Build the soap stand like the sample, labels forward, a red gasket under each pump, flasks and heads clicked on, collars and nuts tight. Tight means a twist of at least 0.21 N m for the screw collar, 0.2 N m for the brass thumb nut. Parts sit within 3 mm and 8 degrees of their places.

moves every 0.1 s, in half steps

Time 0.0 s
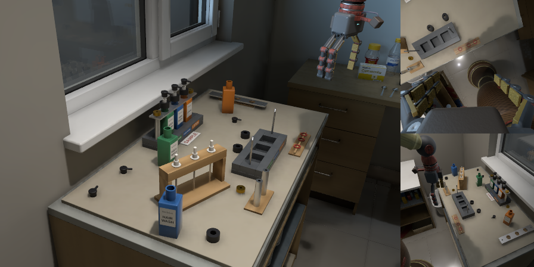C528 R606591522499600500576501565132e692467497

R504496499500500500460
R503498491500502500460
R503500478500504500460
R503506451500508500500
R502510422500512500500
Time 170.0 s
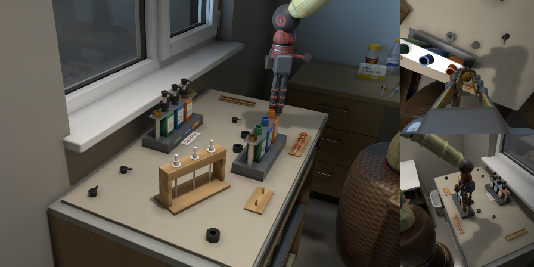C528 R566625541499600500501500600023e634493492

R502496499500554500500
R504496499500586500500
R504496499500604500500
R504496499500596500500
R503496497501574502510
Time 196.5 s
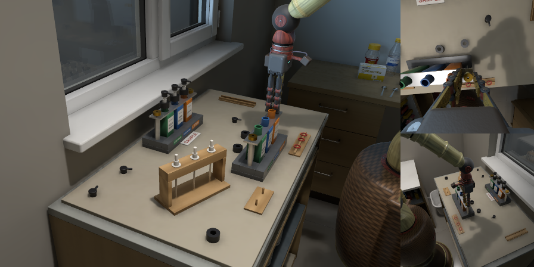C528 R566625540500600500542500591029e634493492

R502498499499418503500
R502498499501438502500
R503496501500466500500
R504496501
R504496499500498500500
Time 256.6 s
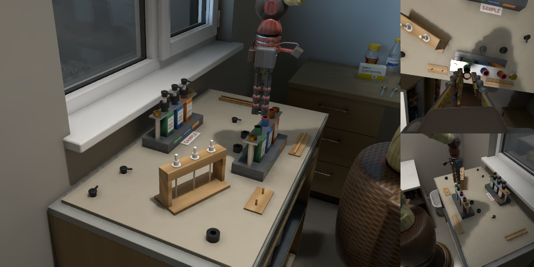C528 R547609501500600500525500597022e636489481

hold
R502498499
hold
hold
hold
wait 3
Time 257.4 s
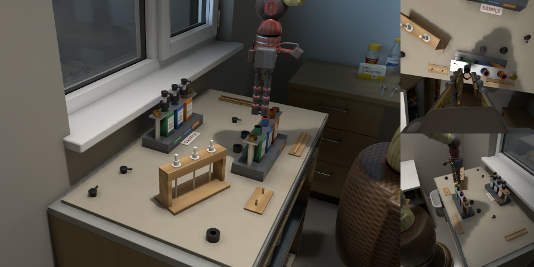C528 R547609500500600500525500597022e636489481

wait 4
R504514499
R504532501501500502500
R504544501
R503544501
R504534499499500503500
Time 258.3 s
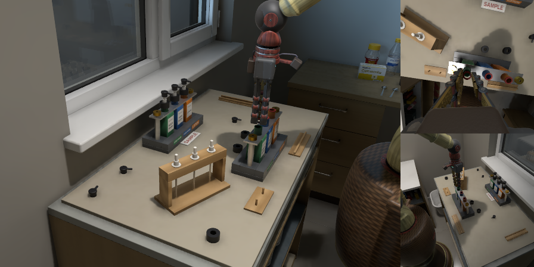C528 R547618501499600501525500597022e632491481

R504520499
hold
hold
hold
hold
R502498499500500500509
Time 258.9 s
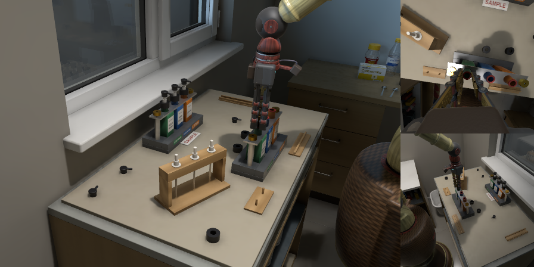C528 R547621500498600500525500597022e631491482

hold
hold
hold
hold
hold
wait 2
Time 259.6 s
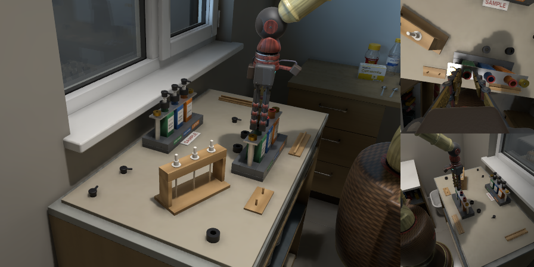C528 R547621500498600500525500597031e631491482

R503484501
R500470500500500500505
R488460489
R470462474
R443470453
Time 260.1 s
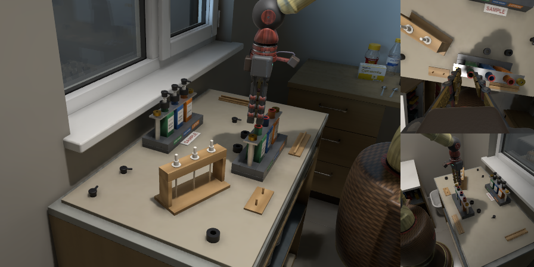C528 R542614497498600500525500597033e632490481

R421480437500502500500
R407486427
R404486424500502500500
R403484422
R405484422499504503500
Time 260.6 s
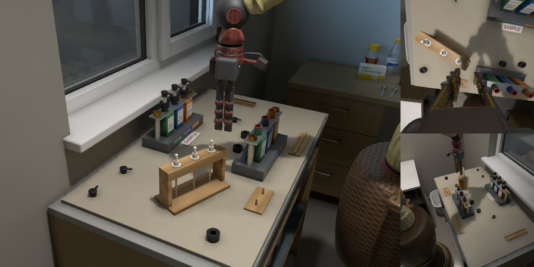C528 R518611478500600501526499597036e614495477

R406482423
R404484424
R406486425498502501500
R412488430
R432498446499502503500
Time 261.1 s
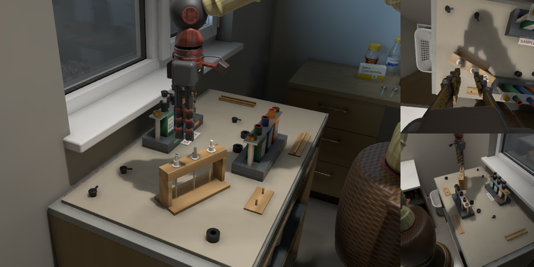C528 R493608460500600500528500596036e595505470

R455508464
R479516482
R494518494
R502516499
R504508501
